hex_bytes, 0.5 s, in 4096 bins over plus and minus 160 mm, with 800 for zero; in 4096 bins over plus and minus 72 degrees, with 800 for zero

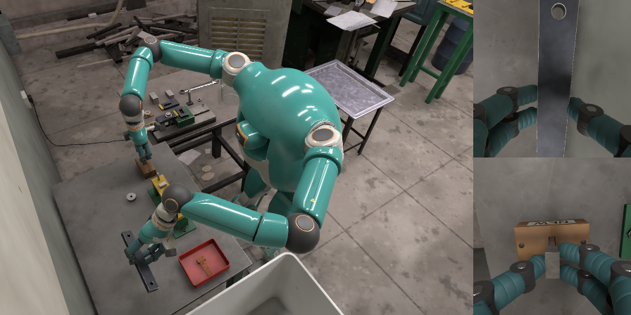R -299 947 847, 1 100 0, 55 0 -84, 8, tips 0 -12 145, 12 13 146, -12 12 147. L -212 871 406, -45 85 -26, -71 -52 -48, 21, tips 0 20 145, 12 -18 146, -12 -18 146. Base. Camera 1033, 4 74 67, 100 -5 0

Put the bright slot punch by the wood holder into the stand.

80481F468800800800FFF800800800800800800800800800800800800800800800F2D800800800800800800800800800800800800
